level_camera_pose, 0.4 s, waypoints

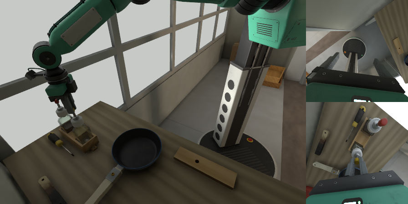R -333 337 465, -1 100 1, -10 -1 100, 15. L 651 82 427, 0 100 0, -98 0 -19, 110. Base. Camera 542, -3 57 82, 100 6 0
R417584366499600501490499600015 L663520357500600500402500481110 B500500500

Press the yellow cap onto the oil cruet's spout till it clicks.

R417585366499600502490498599050
